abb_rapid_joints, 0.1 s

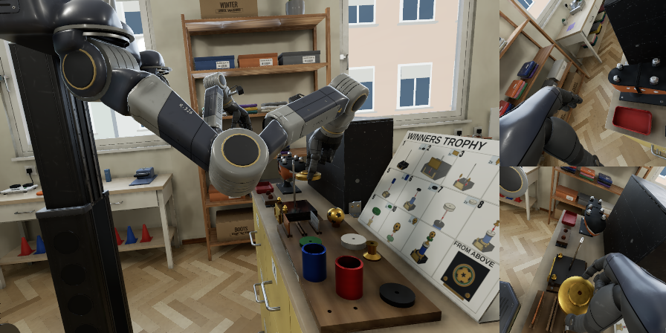R joints 20 58 -48 65 79 -93 -39, 514 -52 182, -29 6 -96, 24 97 -1, 41, tips 15 9 124, 15 85 126, 6 45 63, -10 42 56, -22 42 51. L joints 8 39 34 123 -24 -116 -17, 375 429 261, 0 0 -100, -72 -69 0, 96, tips 15 12 123, 21 -106 124, 4 -106 125, -13 -107 122, -28 -104 102. Torso joints 710. Base. Camera 287 -770 361, 9 98 -20, 99 -11 -7
T_ROB_R: MoveAbsJ [20.0,57.8,-47.6,65.4,78.8,-92.9,-39.0], vmax, fine, tool0;
T_ROB_R: g_MoveTo 40.7;
T_ROB_R: Set_thumb [15.3,9.2,124.5];
T_ROB_R: Set_index [15.1,84.9,125.6];
T_ROB_R: Set_middle [6.4,44.9,63.0];
T_ROB_R: Set_ring [-9.8,42.4,55.9];
T_ROB_R: Set_little [-21.8,42.2,51.0];
T_ROB_L: MoveAbsJ [8.0,39.5,33.6,122.9,-23.9,-115.7,-16.9], vmax, fine, tool0;
T_ROB_L: g_MoveTo 96.0;
T_ROB_L: Set_thumb [15.0,12.0,123.1];
T_ROB_L: Set_index [21.1,-105.7,124.2];
T_ROB_L: Set_middle [4.0,-106.2,125.3];
T_ROB_L: Set_ring [-12.5,-106.9,121.5];
T_ROB_L: Set_little [-28.1,-104.4,102.2];
Set_torso [709.7];
Set_base [0.0,0.0,0.0];

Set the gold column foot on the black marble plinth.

T_ROB_R: MoveAbsJ [14.9,60.0,-47.2,66.6,78.4,-90.7,-31.6], vmax, fine, tool0;
T_ROB_R: g_MoveTo 25.2;
T_ROB_R: Set_thumb [16.7,21.3,123.5];
T_ROB_R: Set_index [15.9,72.3,125.2];
T_ROB_R: Set_middle [6.4,45.0,63.0];
T_ROB_R: Set_ring [-9.9,43.4,55.4];
T_ROB_R: Set_little [-21.1,41.5,51.4];
T_ROB_L: MoveAbsJ [8.0,39.3,33.7,122.9,-23.8,-115.6,-16.8], vmax, fine, tool0;
Set_base [-0.1,-0.1,0.0];
